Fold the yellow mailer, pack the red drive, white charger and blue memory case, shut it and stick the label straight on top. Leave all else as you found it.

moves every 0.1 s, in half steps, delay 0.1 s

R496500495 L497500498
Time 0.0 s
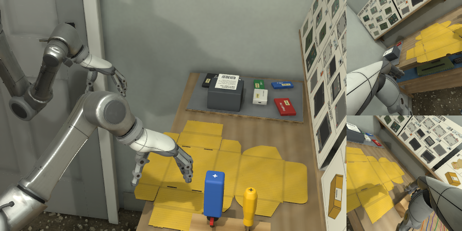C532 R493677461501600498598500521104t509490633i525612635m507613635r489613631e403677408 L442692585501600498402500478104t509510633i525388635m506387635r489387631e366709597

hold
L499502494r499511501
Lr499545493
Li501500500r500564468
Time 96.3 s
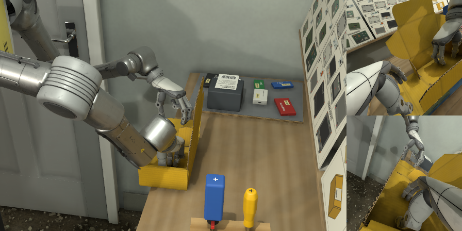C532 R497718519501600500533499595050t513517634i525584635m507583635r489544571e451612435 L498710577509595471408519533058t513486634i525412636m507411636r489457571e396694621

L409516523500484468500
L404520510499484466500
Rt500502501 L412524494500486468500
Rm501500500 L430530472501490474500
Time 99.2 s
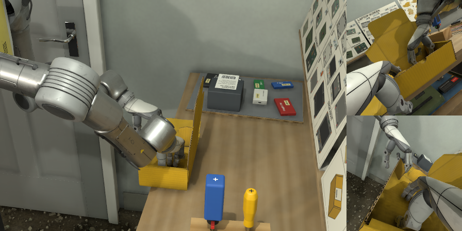C532 R497718519501600501533499594049t513518634i526585635m507583635r489544571e451613435 L486717554525594477409531528055t513484634i526412636m507414635r489456572e373702599

Rm500501500 L517500560497500491500i499501500
L502498557498498489500
Ri500498501 L494506544500492483500
L491522530505486479500i500501500
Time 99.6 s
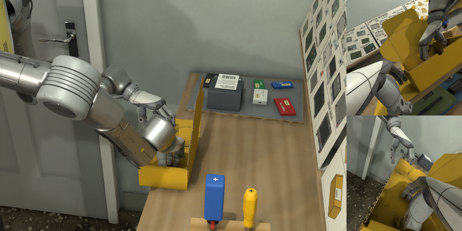C532 R497718519501600500533500594050t513517634i526584635m506583635r489544571e451612436 L488715567532591476412538526055t513484634i525413636m507414635r489456572e372700609

Rt501504501 L492532519510484475500
L495536511510482475500e441496477
L497532505507484478500e455494484
L498526499506490485500e473496494
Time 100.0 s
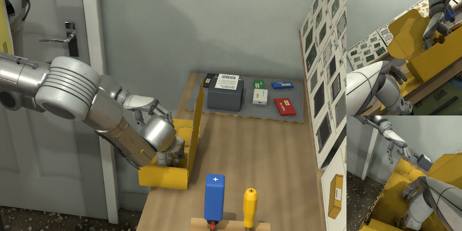C532 R497718519501600500533499594049t513518634i526584636m507584635r489544571e451613435 L487720572550585485417552518054t513484634i525414636m507414635r489456572e359701600

L499518497
L502510497502498497500
hold
L503508495
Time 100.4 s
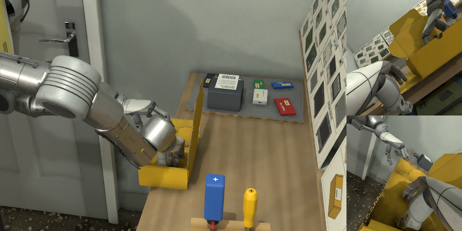C532 R497718519501600500533499594050t513518634i526584636m507584635r489544571e451613436 L487721573555583488419556517054t513484634i525414636m507414635r489456572e354701593

Ri499497499
L509506494t500499500i500501500m500501500
L516506494501500498500t500492499i500504499m500504499r500500499
Ri500499500 L530506491499500494500t500498500i500502500m500502500r500500499
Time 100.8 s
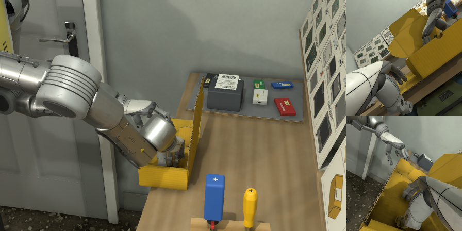C532 R497718519501600500533500594048t513518634i525582635m506584635r489544571e451612436 L488721573555583488419556517053t513484634i525414636m507414635r489456572e355701593

L547506488498500492500t500494500i500503500m500503500
L544492484507500490500t500502500i500500501m500500501r500500501
Ri500500501 L530468481524500490500t500502500r500500501
L511454476541500489500i500499500m500499500
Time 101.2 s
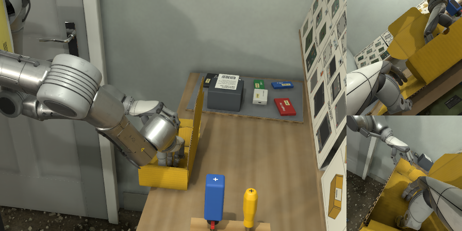C532 R497718519501600499533500594048t513518634i525582635m506584635r489544571e451612436 L495720571560579491423561519048t513481634i525417636m507417635r489457571e361702590

Ri501501501m501500501 L503456471553500490500e515500517
L499466463557500490500e517500538
Rt500502500i501502500 L498474457561502488500t501496500e521500558
L495482453562502487500t501495500e527500574
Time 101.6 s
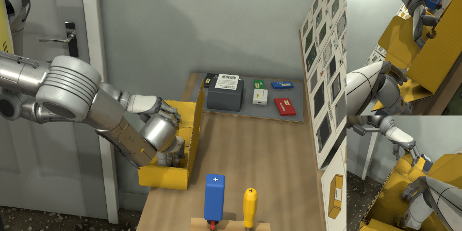C532 R497718519501600500533500594048t513519634i525582636m507584636r489544571e451612436 L495710567566573519427556540053t513486634i525416636m507416635r489456572e363702585

L495486451561504485500t501494500e537498588
Ri501502500m499500500 L499494470532502492500t501494500e539494599
Ri501503501 L507508504489500505500t501494500e522490589
L513518528458498512500e503488574
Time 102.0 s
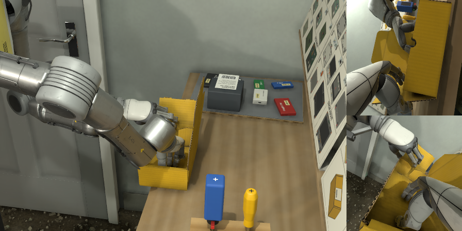C532 R497718519501600500533500594049t513518634i526582635m507584635r489544571e451613436 L494706561571559538432546557051t513483634i525416636m507416635r489456572e369703594

L513522535448498516500t501495500e494488566
L506526533447498517500e490488568
Ri501504500m501500500 L500526532447498517500t501495500
L478516536452498518500
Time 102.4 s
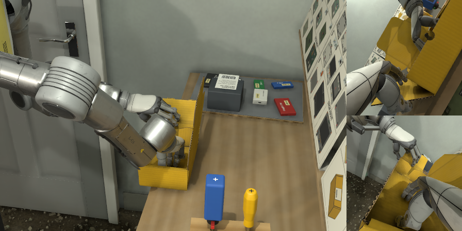C532 R497718519501600500533499594048t513518634i526582636m506584635r489544571e451613435 L495710568564576515426555537048t513481634i525416636m507416635r489456572e369701601

L448502542459502518500
Rt500501500 L424494548463504516500t500502500
R496530495 L420492547463504516500t499504500
Ri501504500 L441504552462502517500
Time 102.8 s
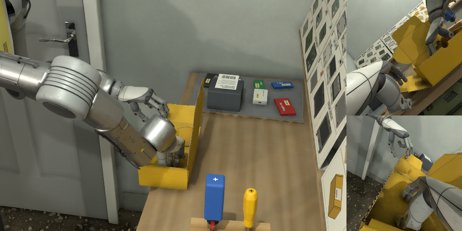C532 R497718519501600500533500594049t513518634i526583635m507584635r489544571e451612436 L483710576555583490420555521046t514479634i525416636m507416635r489456572e360697615

Ri501505501 L475524563456502519500
Rt500501501 L499538569453504519500
Ri500504501 L509540572452504518500
L511534558461502515500
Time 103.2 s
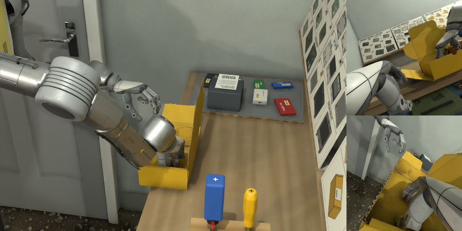C532 R497718519501600500533499594049t513518634i526583635m507584635r489544571e451613435 L477713589544582462413549507049t513482634i525416636m507416635r489456572e352687632

L509526540474500509500
Rt500501501 L506516516487500505500
L503510502
Ri500505501
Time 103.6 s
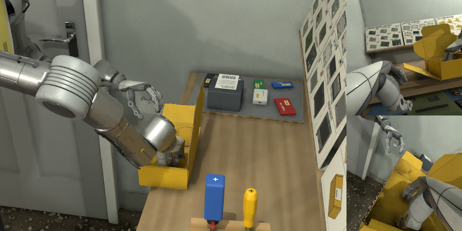C532 R497718519501600500533500594049t513519634i526583635m507584635r489544571e451613435 L478716596539576448411545499049t513482634i525416636m507416635r489456572e354680644

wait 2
Rt500499500
Ri500506500
L504508491
hold
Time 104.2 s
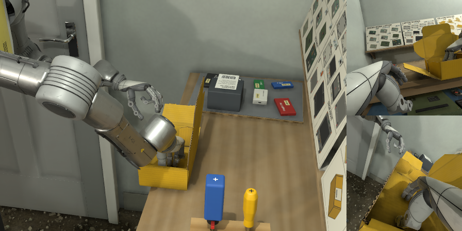C532 R497718519501600500533499595049t513518634i525583636m507584635r489544571e451613435 L478717596539576448411545499049t513482634i525416636m507416635r489456572e354680644

L504508491
hold
hold
Rm499500500
Le505482525
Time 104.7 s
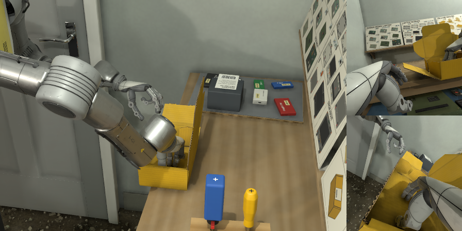C532 R497718519501600500532500595049t513518634i525583635m507584635r489544571e451612436 L478717596539576448411545499049t513482634i525416636m507416635r489456572e354680643

Le499490512
Le496498499
Le494502494
Le493506488
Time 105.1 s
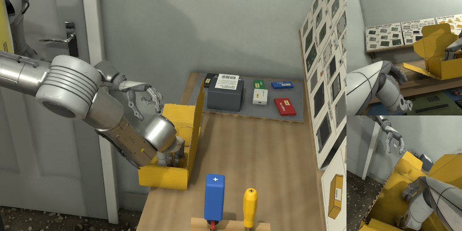C532 R497718519501600500532500595049t513518634i525583635m506584635r489544571e451612436 L478717596539576448411545499049t513482634i525416636m507416635r489456572e352683638

Ri501506500 Le496510481
Rm501500500 Le499516470
Ri501506501 Le502522461
Le508526445
